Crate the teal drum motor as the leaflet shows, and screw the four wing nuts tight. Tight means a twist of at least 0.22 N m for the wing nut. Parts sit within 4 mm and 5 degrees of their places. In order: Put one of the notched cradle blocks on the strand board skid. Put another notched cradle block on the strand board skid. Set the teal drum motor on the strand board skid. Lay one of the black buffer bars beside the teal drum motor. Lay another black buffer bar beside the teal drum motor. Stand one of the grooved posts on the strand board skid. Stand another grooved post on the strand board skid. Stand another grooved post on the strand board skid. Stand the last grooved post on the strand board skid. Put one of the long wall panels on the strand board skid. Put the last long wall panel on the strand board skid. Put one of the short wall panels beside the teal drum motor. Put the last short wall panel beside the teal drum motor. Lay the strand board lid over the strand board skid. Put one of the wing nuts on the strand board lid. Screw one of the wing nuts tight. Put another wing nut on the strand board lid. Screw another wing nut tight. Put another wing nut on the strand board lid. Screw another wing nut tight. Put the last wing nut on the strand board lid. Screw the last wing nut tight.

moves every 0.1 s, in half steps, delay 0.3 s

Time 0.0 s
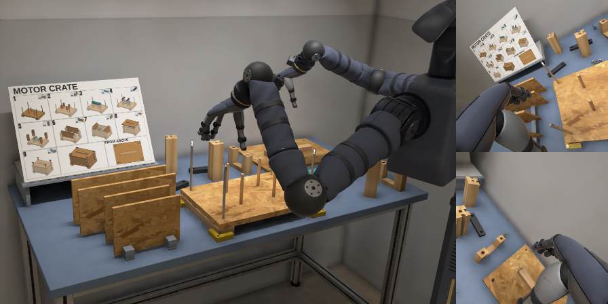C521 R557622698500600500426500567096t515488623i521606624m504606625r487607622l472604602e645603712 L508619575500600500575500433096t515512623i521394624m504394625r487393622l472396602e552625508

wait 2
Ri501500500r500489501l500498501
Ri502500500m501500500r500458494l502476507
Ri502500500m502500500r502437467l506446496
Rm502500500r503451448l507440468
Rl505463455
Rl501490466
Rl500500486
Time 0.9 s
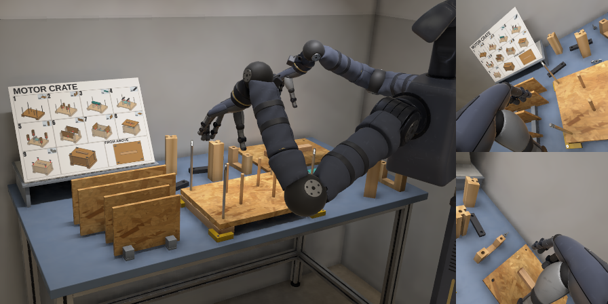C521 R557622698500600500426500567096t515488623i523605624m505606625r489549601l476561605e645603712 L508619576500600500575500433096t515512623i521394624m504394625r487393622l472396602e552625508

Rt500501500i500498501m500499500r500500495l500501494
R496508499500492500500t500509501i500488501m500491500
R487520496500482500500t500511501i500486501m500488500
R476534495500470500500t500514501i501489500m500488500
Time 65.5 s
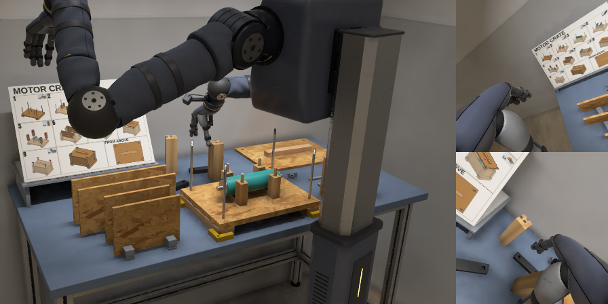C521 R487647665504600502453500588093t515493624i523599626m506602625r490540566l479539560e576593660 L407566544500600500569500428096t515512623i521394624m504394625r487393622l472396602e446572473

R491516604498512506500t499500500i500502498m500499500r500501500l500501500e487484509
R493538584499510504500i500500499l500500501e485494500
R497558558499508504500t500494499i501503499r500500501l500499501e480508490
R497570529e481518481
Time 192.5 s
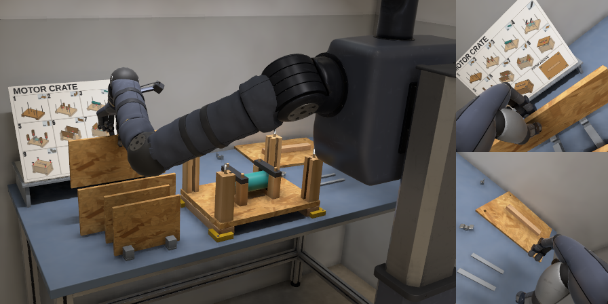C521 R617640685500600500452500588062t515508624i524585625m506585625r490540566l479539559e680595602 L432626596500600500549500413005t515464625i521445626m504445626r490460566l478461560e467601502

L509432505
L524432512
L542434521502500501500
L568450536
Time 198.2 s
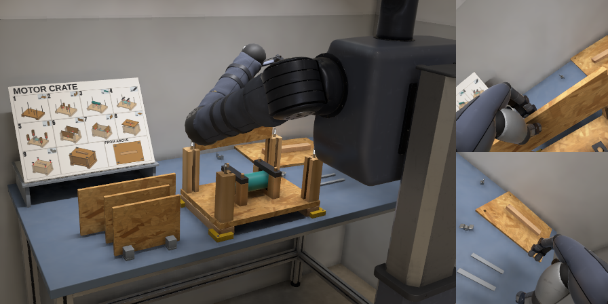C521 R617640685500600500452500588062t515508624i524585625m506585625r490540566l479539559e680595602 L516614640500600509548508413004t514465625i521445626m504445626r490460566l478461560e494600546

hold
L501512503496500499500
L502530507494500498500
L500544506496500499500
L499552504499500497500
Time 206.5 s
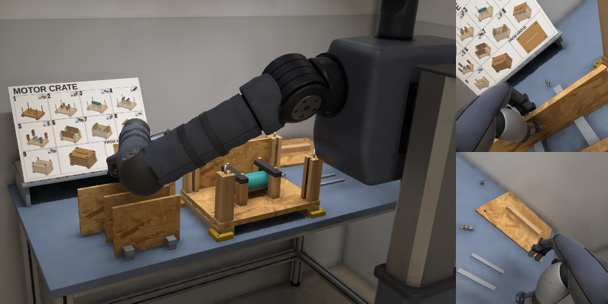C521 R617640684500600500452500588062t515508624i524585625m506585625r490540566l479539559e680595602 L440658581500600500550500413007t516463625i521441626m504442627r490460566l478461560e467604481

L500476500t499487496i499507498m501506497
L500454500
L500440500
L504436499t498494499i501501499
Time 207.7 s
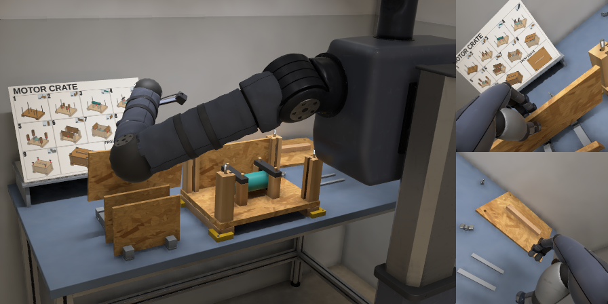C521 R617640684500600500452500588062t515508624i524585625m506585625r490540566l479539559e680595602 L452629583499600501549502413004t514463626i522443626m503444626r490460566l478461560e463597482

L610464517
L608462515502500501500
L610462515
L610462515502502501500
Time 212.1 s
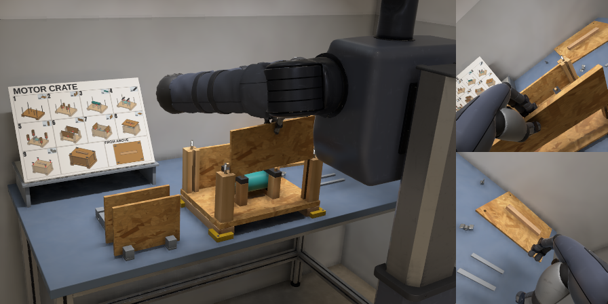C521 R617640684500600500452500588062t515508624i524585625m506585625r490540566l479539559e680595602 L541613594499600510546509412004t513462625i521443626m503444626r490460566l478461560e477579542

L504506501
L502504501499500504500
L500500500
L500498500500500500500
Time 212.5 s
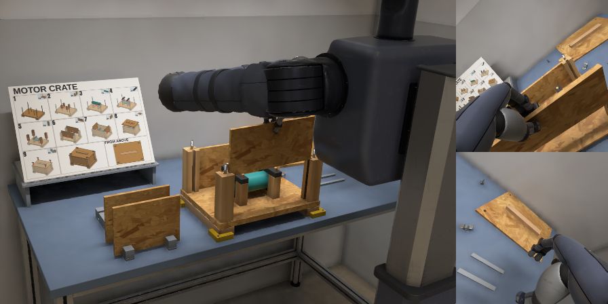C521 R617640685500600500452500588062t515508624i524585625m506585625r490540566l479539559e680595602 L542614594497600508546509412004t513462625i521443626m503444626r490460566l478461560e479578543

hold
L501500498
L504514501497500501500
L505530506
L505544506497500501500
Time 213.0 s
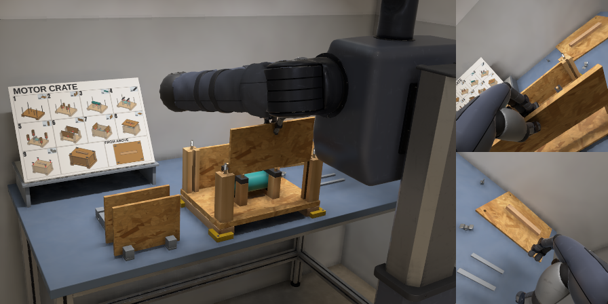C521 R617640685500600500452500588062t515508624i524585625m506585625r490540566l479539559e680595602 L542614594496600508546509412004t513462625i521443626m503444626r490460566l478461560e479579543

L501552503e504522495
L500558500e500524492
L498560499e501526490
L500560500498500499500e503528490
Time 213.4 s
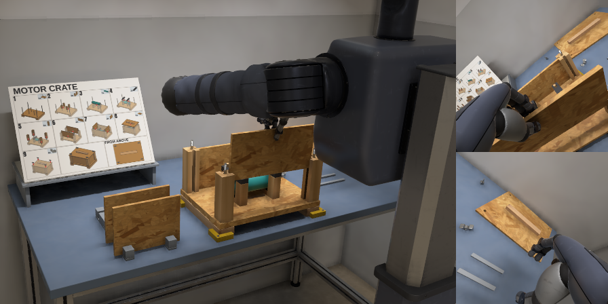C521 R617640685500600500452500588062t515508624i524585625m506585625r490540566l479539559e680595602 L543622595495600506546508412004t513462625i521443626m503444626r490460566l478461560e480583543

L500558500e504528489
L500558500e504528489
L498556499e503524490
L500544500
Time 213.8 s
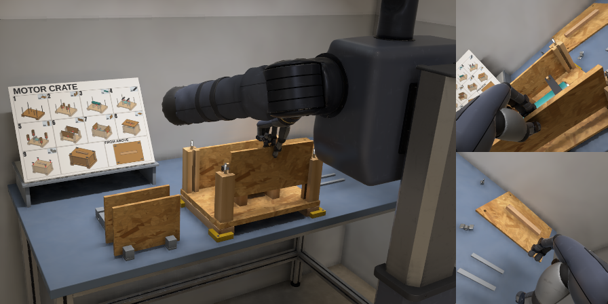C521 R617640685500600500452500588062t515508624i524585625m506585625r490540566l479539559e680595602 L543635595495600505546507412004t513462625i521443626m503444626r490460566l478461560e481589541

L500526500
L501512498
hold
Lt498496498i499505499
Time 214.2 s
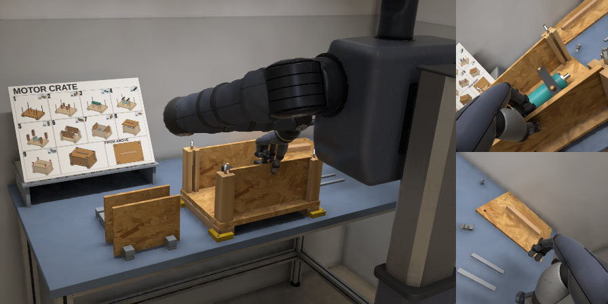C521 R617640685500600500452500588062t515508624i524585625m506585625r490540566l479539559e680595602 L543646596496600505546507412004t513462625i521443626m503444626r490460566l478461560e482593539

Lt498497498i499507498
L500502500t498498498i499506498m501505498
Lt500498499i500501499m500501499
Lt501498500i501498500m500498500
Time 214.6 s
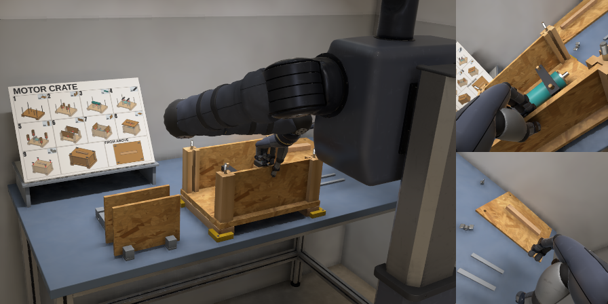C521 R617640684500600500452500588062t515508624i524585625m506585625r490540566l479539559e680595602 L543647595495600505546507412005t513464625i521443626m503444626r490460566l478461560e482594539

L501500498t501500500i500496500m499496500
Lt500502500i500496500m499496500
Lt500504500i499495500m499495500
Lt501511500i501490500m501489500
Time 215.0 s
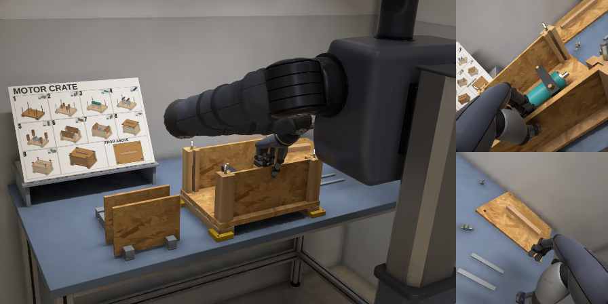C521 R617640684500600500452500588062t515508624i524585625m506585625r490540566l479539559e680595602 L543647596495600505546507412007t513465625i521442626m503443626r490460566l478461560e482594539

Li502491500m502491500
Lm503494500
hold
Li501500500
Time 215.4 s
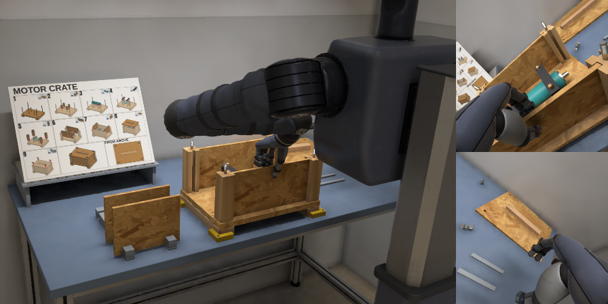C521 R617640685500600500452500588062t515508624i524585625m506585625r490540566l479539559e680595602 L543647596495600505546507412023t514472625i521434626m503434626r490460566l478461560e482594539

Lt501500500
hold
hold
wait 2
L500496500
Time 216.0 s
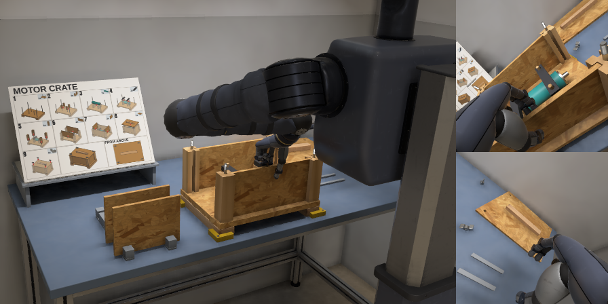C521 R617640685500600500452500588062t515508624i524585625m506585625r490540566l479539559e680595602 L543647596495600505546507412031t515476625i524431626m506430626r490460566l478461560e482594539

L500474500
L498448499
L496428499e491464510
L491420495e485456508
L469426484e469458486
L446440471499498497500e452464460
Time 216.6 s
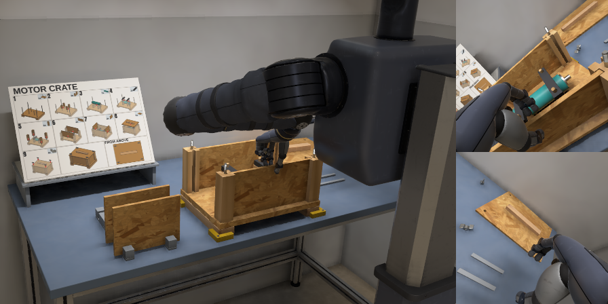C521 R617640685500600500452500588062t515508624i524585625m506585625r490540566l479539559e680595602 L542640596496600505546507412031t515476625i524431626m506430626r490460566l478461560e481589540

L423470459e436474428
L407500450496500499500e430484401
L400516446496500499500e436488384
L401520446e441486373
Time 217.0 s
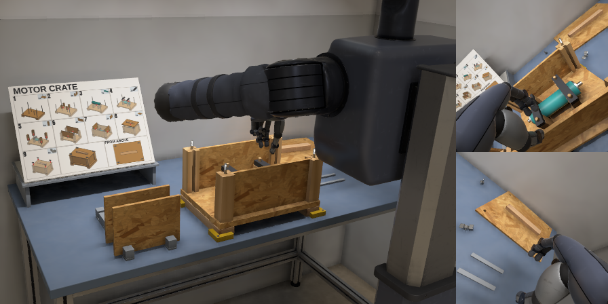C521 R617640685500600500452500588062t515508624i524585625m506585625r490540566l479539559e680595602 L534625591496600505547506412031t515476625i524431626m506430626r490460566l478461560e471581532

L403522447499498497500e456482371
L401522448e467476368
L401522448498498499500
L401520446498498499500
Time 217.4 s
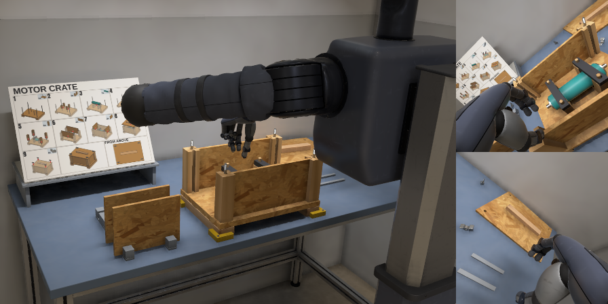C521 R617640684500600500452500588062t515508624i524585625m506585625r490540566l479539559e680595602 L513628580497600504547504412031t515476625i524431626m506430626r490460566l478461560e458578505

L401520446497498497500
L401522448
L401522448
L401522446498500499500
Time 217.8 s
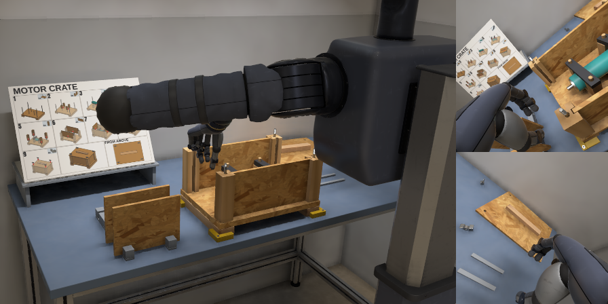C521 R617640684500600500452500588062t515508624i524585625m506585625r490540566l479539559e680595602 L491633568499600502549502413031t515476625i524431626m506430626r490460566l478461560e456572478

L403522449498498499500
L410524453499498497500
L437532468
L467538484
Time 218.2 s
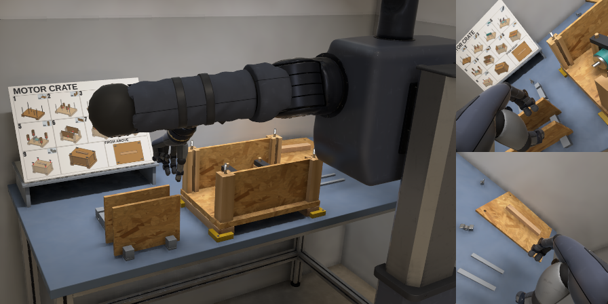C521 R617640684500600500452500588062t515508624i524585625m506585625r490540566l479539559e680595602 L469638557500600500549500413031t515476625i524431626m506430626r490460566l478461560e460566459

L490526493
L498508499
hold
hold
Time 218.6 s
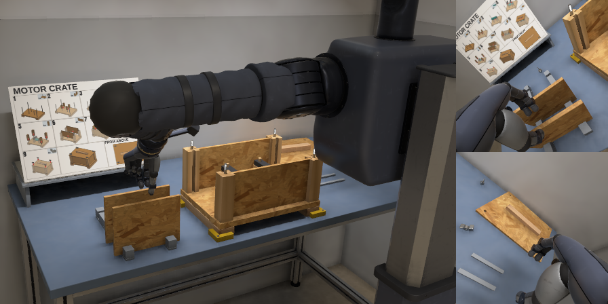C521 R617640684500600500452500588062t515508624i524585625m506585625r490540566l479539559e680595602 L458645551501600500549499413031t515476625i524431626m506430626r490460566l478461560e461565455

L502518501499500502500
L502536501
L500542500
L500540500
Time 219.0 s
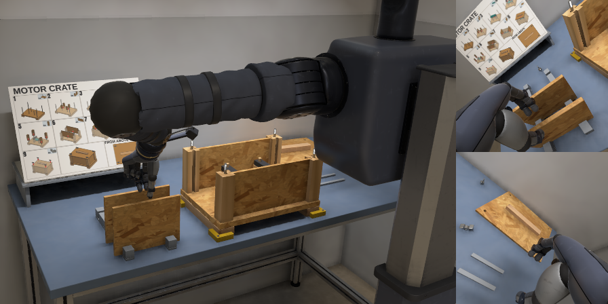C521 R617640684500600500452500588062t515508624i524585625m506585625r490540566l479539559e680595602 L458646551500600500549500413031t515476625i524431626m506430626r490460566l478461560e461566456

L500536500
L500532500
L500518500
hold
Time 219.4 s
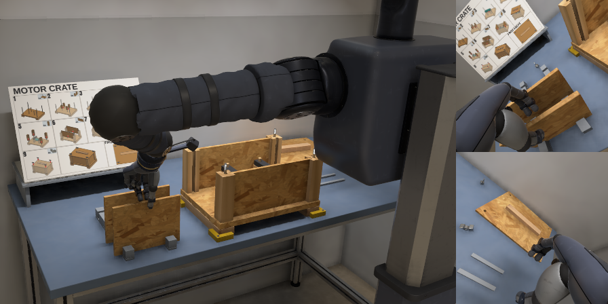C521 R617640685500600500452500588062t515508624i524585625m506585625r490540566l479539559e680595602 L458655551500600499549500413031t515476625i524431626m506430626r490460566l478461560e460569459

hold
hold
Lt500491500i498504500m498504501
L500500500
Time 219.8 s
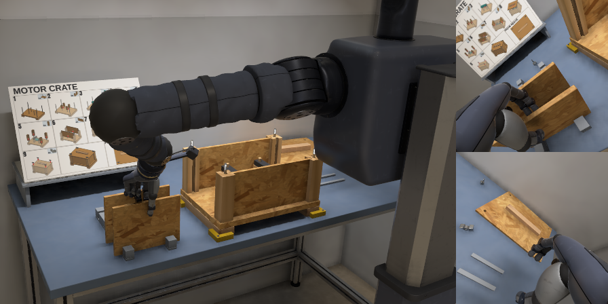C521 R617640684500600500452500588062t515508624i524585625m506585625r490540566l479539559e680595602 L458658551500600500549500413031t515476625i524431626m506430626r490460566l478461560e460570460

Lt501490500i499504500m498504501
Lt501491499i500504500m499504500
Li500504500m500505500
Li500504500m500505500
Lt500499500i499504500m501506499
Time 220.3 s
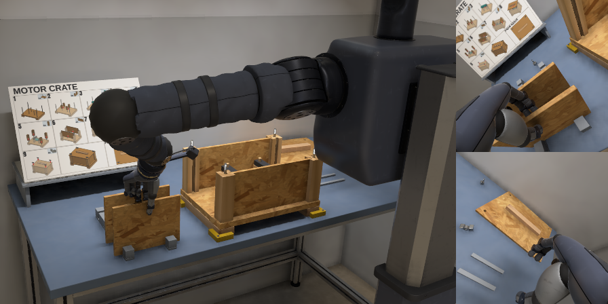C521 R617640685500600500452500588062t515508624i524585625m506585625r490540566l479539559e680595602 L458658551500600500549500413016t516466625i522435626m503435627r490460566l478461560e460570460

Li499504500m501506499
Lt500497500i500504500m501507498
Lt499494499i500505499m500507498
Lt499491498i500505499
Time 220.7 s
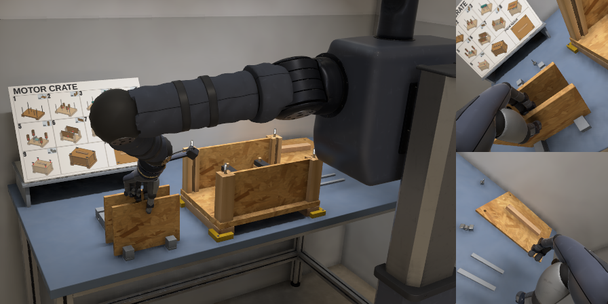C521 R617640684500600500452500588062t515508624i524585625m506585625r490540566l479539559e680595602 L458658551500600500549500413007t516462625i521440626m504440627r490460566l478461560e460570460

Lt499489497i499505499
L500496500t499490497
L500478500t498491497i499506498
L500456500
L500442500
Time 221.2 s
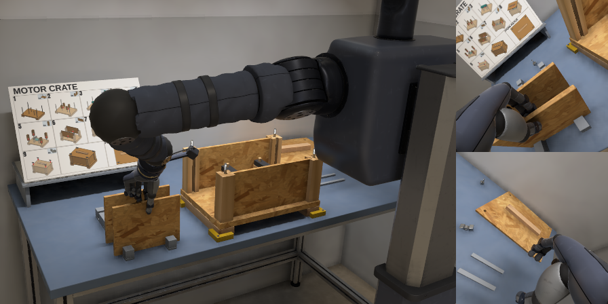C521 R617640684500600500452500588062t515508624i524585625m506585625r490540566l479539559e680595602 L458658551500600500549500413005t515462625i521443626m504443627r490460566l478461560e460570460

L502438501
L500438500
L500436500
L503432503500504500500
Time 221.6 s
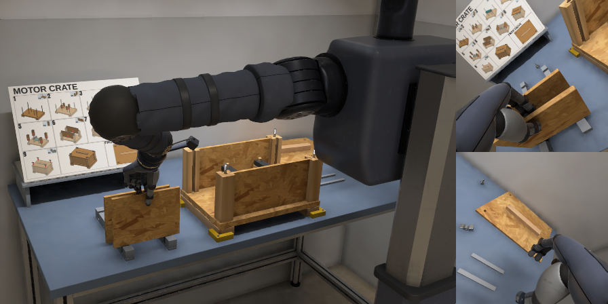C521 R617640684500600500452500588062t515508624i524585625m506585625r490540566l479539559e680595602 L458648551500600500549500413005t514463625i521443626m504443627r490460566l478461560e461566456

L508430509500508500500
L518428522500520500500
L527430535501534498500
L535444549501544496500
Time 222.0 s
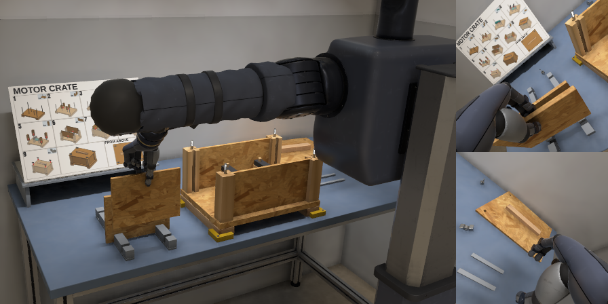C521 R617640684500600500452500588062t515508624i524585625m506585625r490540566l479539559e680595602 L458634551500600500548500412005t514463625i521443626m504443627r490460566l478461560e462563452

L542458555503550497500
L543466557503554499500e480504550
L543468557503554499500e479500561
L543466557503554497500
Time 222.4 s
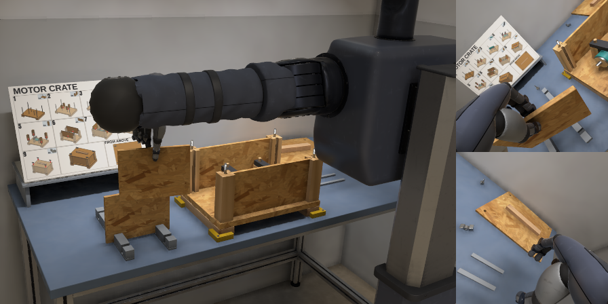C521 R617640684500600500452500588062t515508624i524585625m506585625r490540566l479539559e680595602 L465621560501600500523500403005t514463625i521443626m504443627r490460566l478461560e460564458

L545466558503554497500
L545466558504554499500
L543466557504554499500
L544466555504552499500
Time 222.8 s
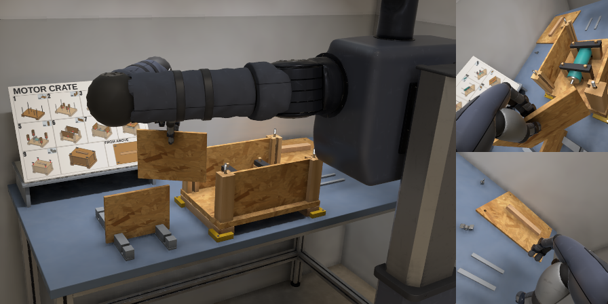C521 R617640684500600500452500588062t515508624i524585625m506585625r490540566l479539559e680595602 L474614572503600501482502402005t514463625i521443626m504443627r490460566l478461560e456564472

L545466556504552499500
L545468558505554497500
L543470557505554497500e509496593
L538490552504548499500e515504588
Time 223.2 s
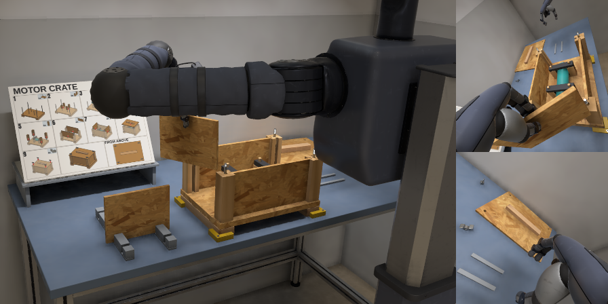C521 R617640685500600500452500588062t515508624i524585625m506585625r490540566l479539559e680595602 L484607585505600503445505417005t514463625i521443626m504443627r490460566l478461560e455566490

L534512544506540502500e517512574
L521536525504526501500e513518546
L506544508e506520514
L501532498e501512503
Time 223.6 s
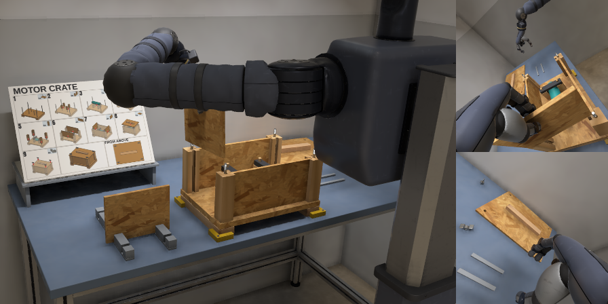C521 R617640685500600500452500588062t515508624i524585625m506585625r490540566l479539559e680595602 L493603597507600504418508444005t514463625i521443626m504443627r490460566l478461560e457567509

L499510497500500500500
L500498500
hold
hold
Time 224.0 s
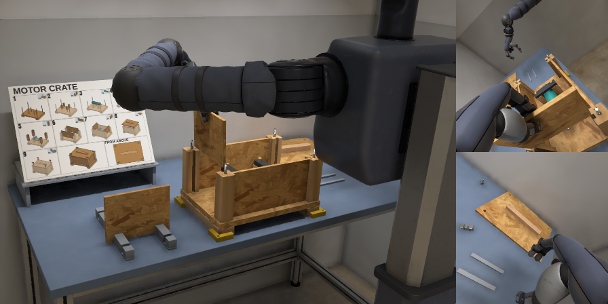C521 R617640684500600500452500588062t515508624i524585625m506585625r490540566l479539559e680595602 L495610599507600504413508450005t514463625i521443626m504443627r490460566l478461560e458570511

hold
L494500498497498497500
L489502501492498493500
L491506501491498495500
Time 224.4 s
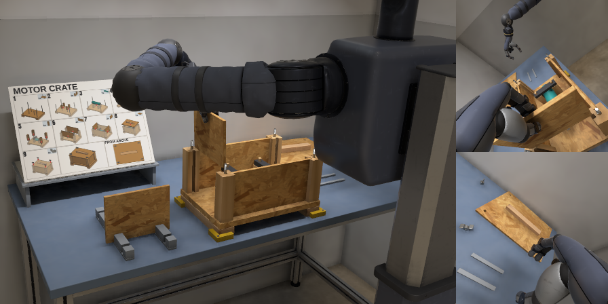C521 R617640685500600500452500588062t515508624i524585625m506585625r490540566l479539559e680595602 L495610599507600504413508451005t514463625i521443626m504443627r490460566l478461560e458570511

L495510503494498498500
L497512501
L497510501
L497508501
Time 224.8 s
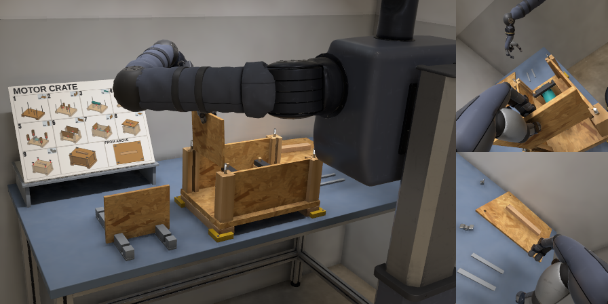C521 R617640685500600500452500588062t515508624i524585625m506585625r490540566l479539559e680595602 L494611600510599499414508449005t514463625i521443626m504443627r490460566l478461560e459570512

L499508502504500501500
L503508499506500502500
L504506493505500504500
L502502494503500503500
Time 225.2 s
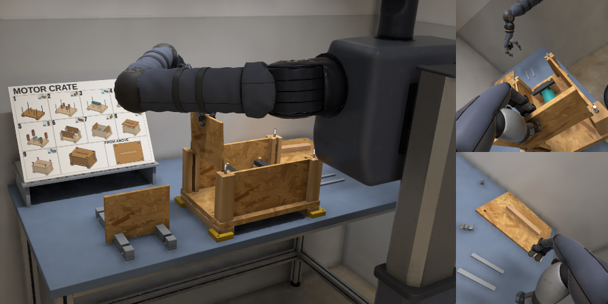C521 R617640684500600500452500588062t515508624i524585625m506585625r490540566l479539559e680595602 L493614600510599499415508449005t514463625i521443626m504443627r490460566l478461560e459571513

L501500498502500501500
L500498500
hold
L501502498
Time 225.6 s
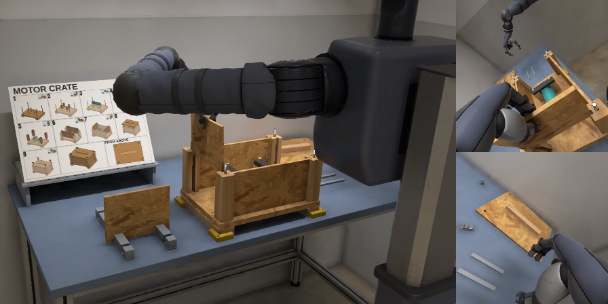C521 R617640684500600500452500588062t515508624i524585625m506585625r490540566l479539559e680595602 L493615599508600502414508449005t514463625i521443626m504443627r490460566l478461560e459572511

L506518495501500504500
L508538494502500507500
L508556496
L504566499501500503500
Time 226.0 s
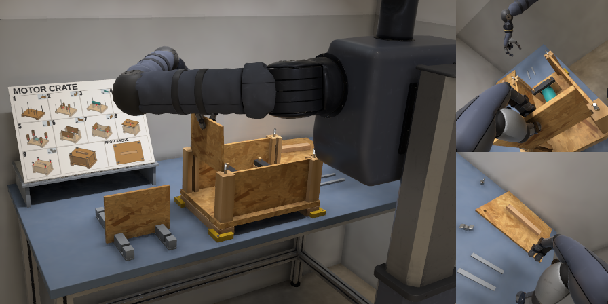C521 R617640685500600500452500588062t515508624i524585625m506585625r490540566l479539559e680595602 L494615599508600503414508449005t514463625i521443626m504443627r490460566l478461560e458572510

L502572501499500502500e505520504
L502572501
L504570501499500502500
L502570501
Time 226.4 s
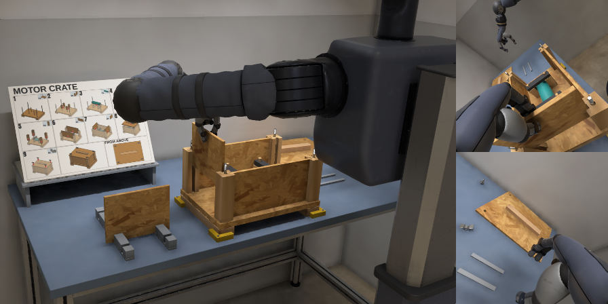C521 R617640685500600500452500588062t515508624i524585625m506585625r490540566l479539559e680595602 L495628599505600503414506449005t514463625i521443626m504443627r490460566l478461560e459577510

L502556501
L500538500
L500518500
hold
